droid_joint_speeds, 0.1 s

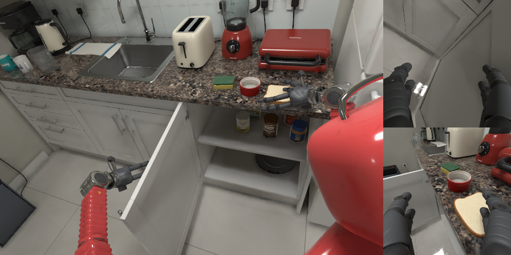R joints 29 7 12 122 33 -83 72, 623 -258 455, 86 33 -38, 35 -94 0, 126, tips 18 -74 147, 18 74 147, -18 74 147, -18 -74 147. L joints 59 45 -51 58 -80 54 -111, 711 342 255, 48 -54 -69, -34 -84 42, 126, tips 18 74 147, 18 -74 147, -18 -74 147, -18 73 147. Torso joints 362. Camera 21 250 1054, 70 -18 -69, -39 -90 -16

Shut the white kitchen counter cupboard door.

[0.00, 0.00, 0.00, 0.01, 0.00, 0.00, 0.00, 0.00, 0.000, 0.000, 0.000, 0.000, 0.000, 0.000, 0.000, 0.000, 0.000, 0.000, 0.000, 0.000, -0.28, 0.20, 0.08, 0.55, 0.13, -0.12, -0.03, 0.00, 0.000, 0.000, 0.000, 0.000, 0.000, 0.000, 0.000, 0.000, 0.000, 0.000, 0.000, 0.000, 0.000]
